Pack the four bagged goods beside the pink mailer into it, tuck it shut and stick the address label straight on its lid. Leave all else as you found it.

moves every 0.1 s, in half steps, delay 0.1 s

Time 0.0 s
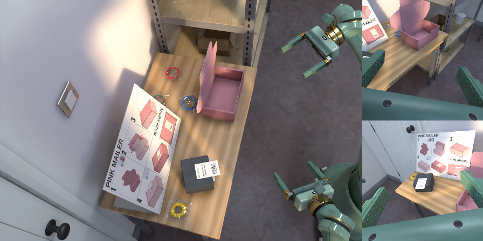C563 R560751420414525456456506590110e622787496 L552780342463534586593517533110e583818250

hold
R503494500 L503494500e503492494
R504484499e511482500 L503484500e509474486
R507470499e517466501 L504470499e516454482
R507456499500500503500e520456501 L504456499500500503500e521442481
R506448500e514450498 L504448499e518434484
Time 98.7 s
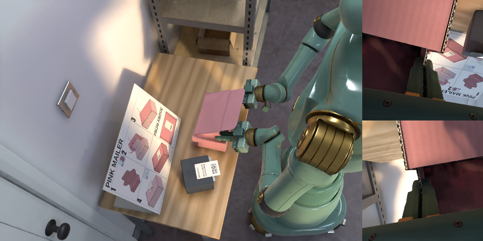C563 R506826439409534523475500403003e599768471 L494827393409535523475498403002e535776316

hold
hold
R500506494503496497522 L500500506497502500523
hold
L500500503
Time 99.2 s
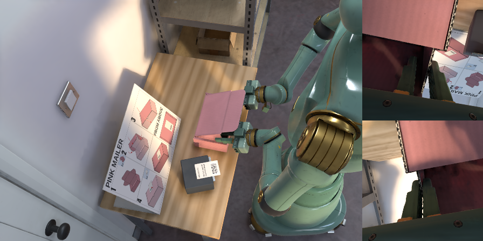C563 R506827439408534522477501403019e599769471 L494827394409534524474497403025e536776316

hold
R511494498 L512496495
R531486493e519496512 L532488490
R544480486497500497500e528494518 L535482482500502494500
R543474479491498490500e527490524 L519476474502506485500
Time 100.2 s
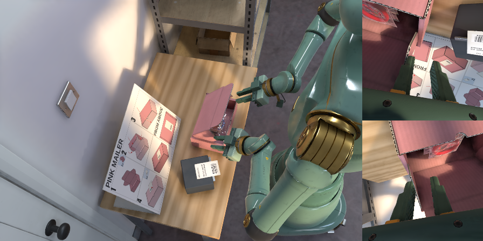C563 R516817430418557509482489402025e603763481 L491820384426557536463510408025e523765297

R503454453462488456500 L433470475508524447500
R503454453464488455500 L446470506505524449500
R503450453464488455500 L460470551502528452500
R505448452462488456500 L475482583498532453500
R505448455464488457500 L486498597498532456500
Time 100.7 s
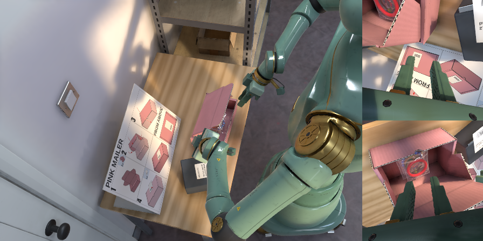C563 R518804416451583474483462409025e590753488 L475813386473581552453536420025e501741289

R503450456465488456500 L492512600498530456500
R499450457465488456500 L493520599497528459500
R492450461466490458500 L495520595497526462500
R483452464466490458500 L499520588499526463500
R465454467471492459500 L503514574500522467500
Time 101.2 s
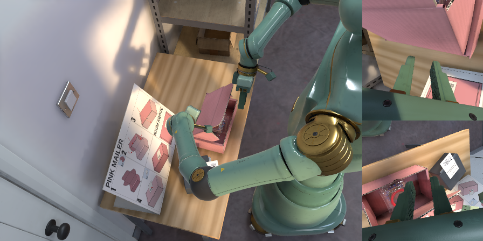C563 R519791406488583445474444421025e576742489 L473817411518584551450553431025e488738320

R436456475482496462500 L504510551501516477500
R417462481493498466500 L500506530499508487500
R414470487498498472500 L500504511
R427480491499500479500
R448486496499500484500
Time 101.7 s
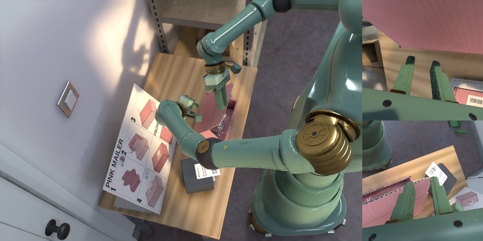C563 R503783401514576436461445426025e555734475 L473820421537579548452561437025e492743343

R469492499
R487496501500500497500
hold
R500500500
hold
hold
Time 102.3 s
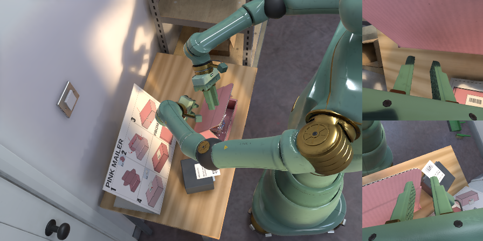C563 R495781400520574436457448426025e549731466 L473820421536580548452560436025e492743343

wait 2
R503500500
hold
R501500501
hold
R500500500
R501500499 L500500500500500500540
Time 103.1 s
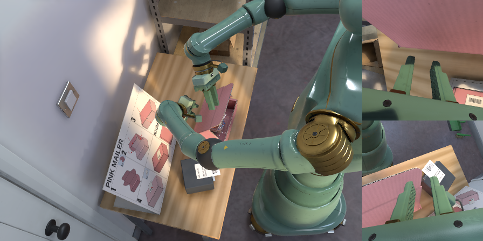C563 R495781400520574436457448426025e549731467 L473820421536580548452560436025e492743343

R506506492501504504500 L506506497501504501540
R512514486501510507500 L512514495501508501540
R519524482502510509500 L516520494501508501540
R525530483502510509500 L516522494501508501540
R526532484502506509500 L514520492501510501500
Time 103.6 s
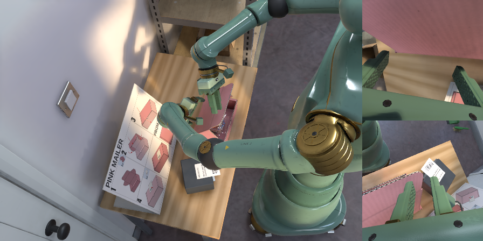C563 R497785398513576436455447428025e552734470 L476823420538580547448560439109e494745343

R523530490504502513500 L514520492500508500500
R519522494508500520500 L510514496500506500500
R517516495512500530500
R516512496513500534500 L501502499
R514510495511500536500
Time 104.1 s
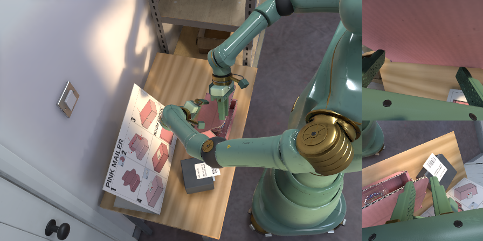C563 R503791395496581441464444425025e558738475 L478827419540580545445560442109e496747345

R514510495511500536500 L501502499501502501500
R514512495513498534500
R514514495513498534500
R513514496511498536500
R513514496511500536500 L501502499
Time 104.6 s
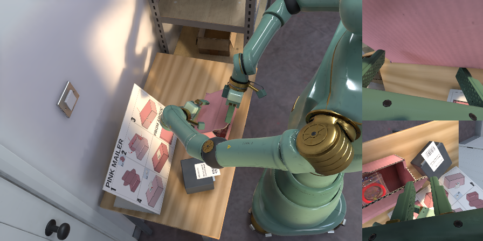C563 R507794394470581450482443419024e565742480 L478827418540580546444560443110e496747345

R513516496514500536500e534536499
R513516496514500536500
R511518498513500537500 L503502500500502500500
R511522498511500536500
R511526498513500534500 L503504500501502501500
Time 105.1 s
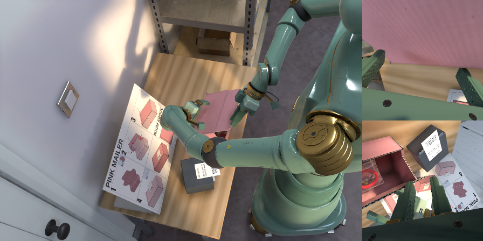C563 R510798393444571458500449414024e575752479 L478828418540580545443560444110e496747345

R511534498514500536500
R511542498513500534500 L501504499
R507546499512500530500 L503506500500500500500
R500550503510500523500e535526479 L504508499500502500500
R494552505508500517500e522520480 L506508497501502499500
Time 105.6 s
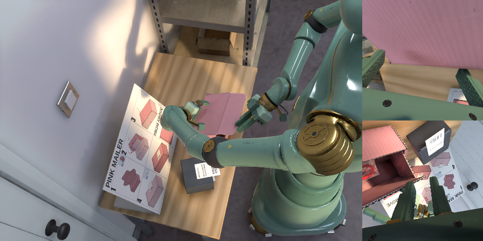C563 R514806391425556464514460410023e590764474 L478828418539580545441559445110e496748345

R486554508507502513500e515518478 L507510499
R480554510505502512500 L509512498500500497500
R478550512505500512500 L507508499
R474546513505500509500 L506506497500502497500
R468542513
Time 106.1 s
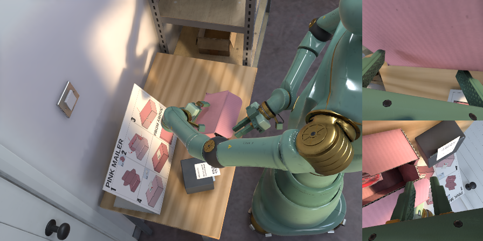C563 R511818392420549466518465408024e594769468 L478830418539580546440560447110e497748346

R467532514503502503500 L504504499
R470522512 L503504500500500500500
R481512509
R491504505
hold
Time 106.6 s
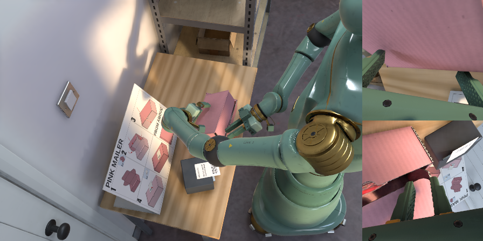C563 R504825394418547467518467408024e592770464 L478830418539580545439560447109e497749347

hold
hold
R496500501 L504504499500504503500
R493502504 L507510499501508507500
R493502504 L507514499501506507500
R494500503 L506514497500506506500
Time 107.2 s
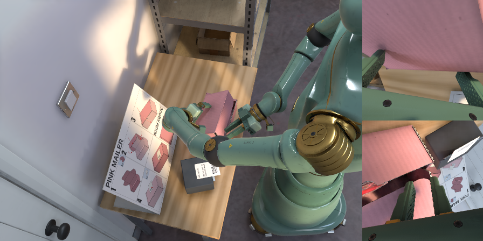C563 R504825395418547467518467407024e592770464 L479831418539581544437558449110e498749347

R496498501 L507518496497508508500
R500500500e494498503 L509518495497508511500
L510518496495508513500
R500496500 L509518495494508511500
R508486503 L510518496494508511500
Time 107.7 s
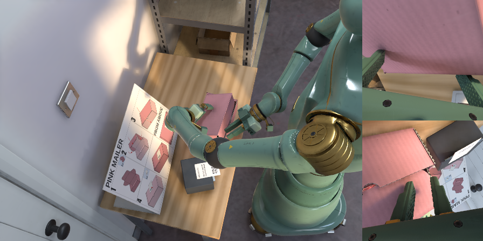C563 R504826395418547467518467407025e591770464 L480833418535583542430553453110e498749346

R520478506 L510522496494508514500
R527476508 L507524496492506515500
R529476508501498501500 L506522497492506515500
R526476514506494500500 L504518499494504514500
R522478521511488498500 L503516500495502510500
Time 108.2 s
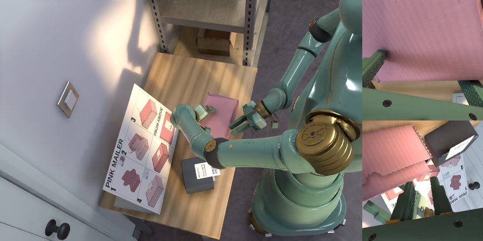C563 R509821396418547467518467407025e595769469 L481837417529588537423544455110e498750346

R517482528516484496500 L500510500
R513482532517484498500 L499502499497500503500
R510482532517484498500e475456547 L495482494e482482487
R512482530517482495500 L489458485e466468466
R507484531517480495500 L488438473498502504500
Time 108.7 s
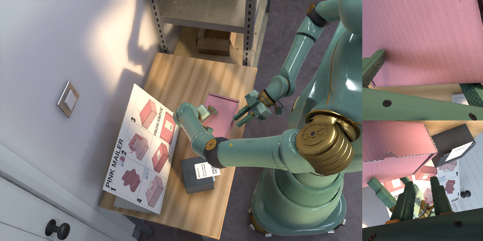C563 R514816403424553464530480407025e592760481 L482838417525591534420540454109e497749345

R503486533520480495500 L496436463497504511500
R497486532521480497500 L510454452492506527500
R493488534521478497500 L526478443487508542500
R486490532521478497500 L535490438484510550500
R479494530523478495500 L538492438484510553500
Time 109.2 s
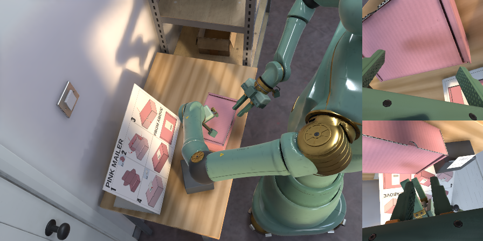C563 R514812412433563461547495412025e583746490 L482826406508596528413521456109e487737330

R472498526520480495500 L538492438484510553500
R469500523519482497500 L536492439484510553500
R468502521519482497500 L536492439484510553500
R468502521519484497500 L536490439484510553500
R468500521517484495500e443442479 L536488439485508555500
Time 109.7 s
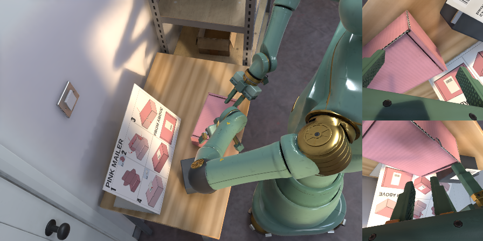C563 R507812418442572462562509422025e570732491 L492824390464592515411471465109e487738324

R469500520517484495500e443442474 L538486441484508556500
R468500521519482497500e446444471 L538488444484510556500
R469502520519482497500e450448467 L535494446482510554500
R468500521519484497500e452450463 L530508453482510554500
R468500521519484497500e454452456 L526522460484508556500
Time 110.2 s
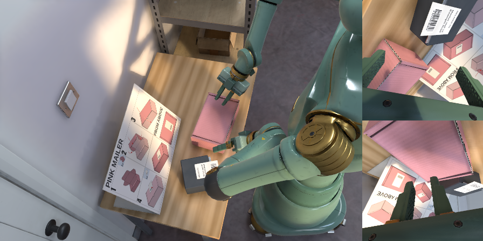C563 R499813424450579465574518435025e556718485 L502821375426566509433429478109e498753323

R468502521519482497500e455454451 L521536467484508553500e590572488
R469500520517484498500 L517542474484508547500e588560489
R475500517516486496500e471472459 L512536481487508536500e571544494
R480498513511488498500e481482471 L509524489492506524500e547526500
R487498507507494499500e491492484 L505514493495502513500e524514502
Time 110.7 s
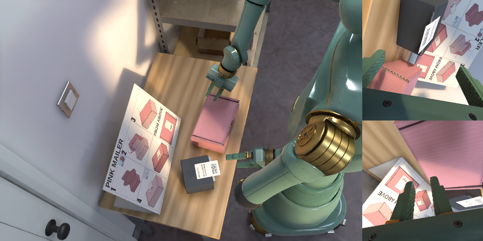C563 R492814429456585471582525449025e546708474 L507828367406533508467406492109e519769321

hold
R500500500
hold
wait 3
L499500499
hold
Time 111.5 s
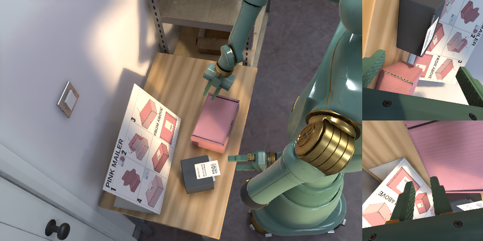C563 R489814430458587473584527454025e545707472 L507831366404525509474403495109e522771321

L500500500
hold
hold
R500498500500500500475 L480504496500500500460
L459508491500500500460
R500500500 L451508491500500500460
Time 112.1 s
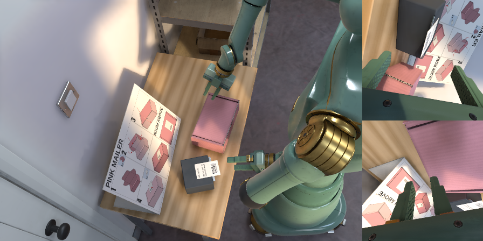C563 R489814430458587473584527453011e545707472 L505831366404525509475403496077e521771321

L455508493500500500466
L462506494
L466506493
L469506493e478486509
L473504495
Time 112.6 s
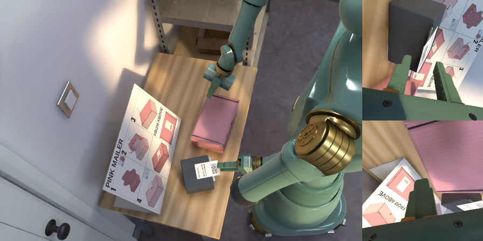C563 R489814430458587473584527453000e545707472 L494833364404525509475403496035e515767322

L485502498
hold
hold
hold
L500500500500500500493
hold
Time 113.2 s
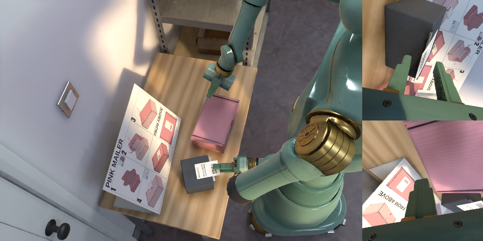C563 R489814430458587473584527453000e545707472 L491834363404525509475403495035e512766323

L500498500500502500493
hold
L500498500500500500493
hold
L501500499500500500494
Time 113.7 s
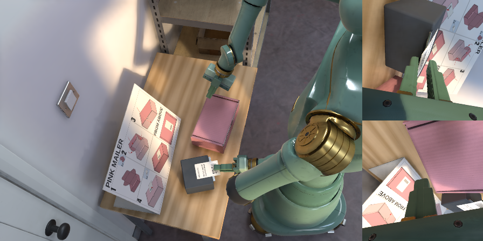C563 R489814430458587473584527453000e545707472 L491834363404525510474403496014e512765323

hold
L500500500500500500497
hold
L501500501500500500497
L507482502
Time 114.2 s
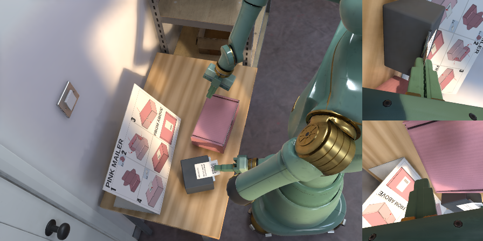C563 R490814430458587473584527454000e545707472 L491833363403524510475403496001e512765323

L513464505500500497500
L519450512
L516450523500504500500
L515464554501516501500
L512480587501526501500
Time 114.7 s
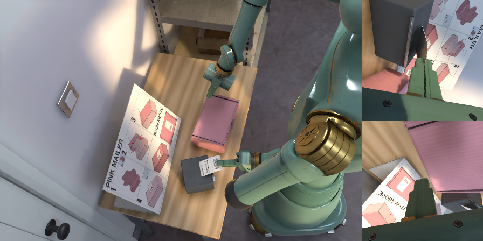C563 R490814430458587473584527453000e545707472 L494825366404526511474404496000e510764319

L514488607500532500500
L515490617500536500500e486488567
L516494618500536500500e487486569
L517494615500536500500e492486565
L514494607500532500500e497488549
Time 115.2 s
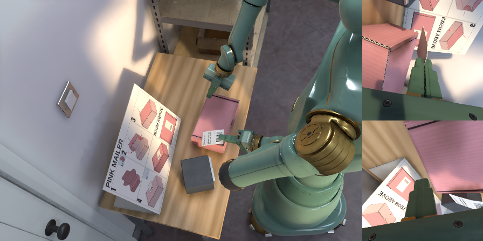C563 R489814430458587473584527453000e545707472 L497821393410525537474403503000e507761335

L512494590500528500500e500490535
L510496564501522499500e499492523
L508496539501514499500e498494513
L505498517
L503500506499502499500
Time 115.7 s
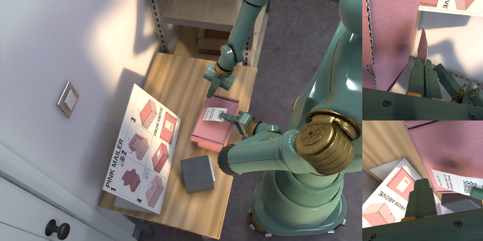C563 R489814430458587473584527453000e545707472 L499820413420524555476403508000e507759344

hold
hold
R498512480500502500500 L500512492
R497528459500504500500 L501524486500498500500
R495538445500504500500 L502526487
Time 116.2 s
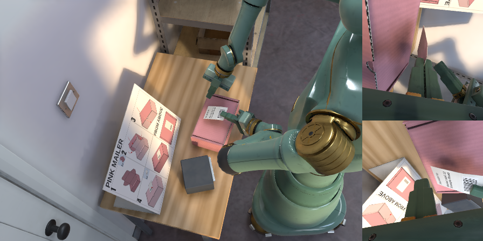C563 R489814430458587473584527453000e545708471 L500820415421525556476403509000e507759344

R495540445500504500500e498558474 L500518494
R498542456500504500500e506564483 L501516499500498500500e516514494
R500542473e510560488 L501516501e516516491
R499536487 L501516499e513510496
R502532496 L501514499
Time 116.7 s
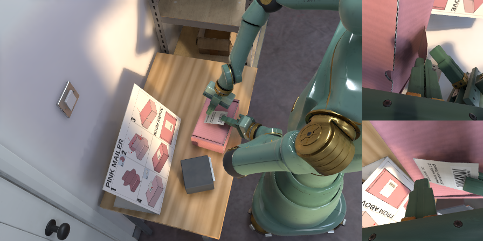C563 R488825417457587474583526450000e544723464 L500827413420525555475403509000e511763343

R501524501 L500508500
R501518501e511526503
R500510500e510520505
Re504510502
hold
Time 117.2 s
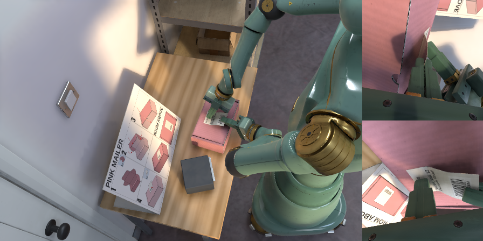C563 R488832417457587474583526450000e546729463 L500829413420525555476403509000e512764343

hold
L501500499500502500514
hold
hold
hold
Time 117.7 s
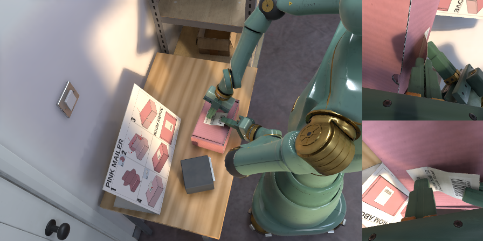C563 R488832417457587474583526450000e546729463 L500829413420525555476403509000e512764343

hold
hold
L504498499
L516498494
L524498491
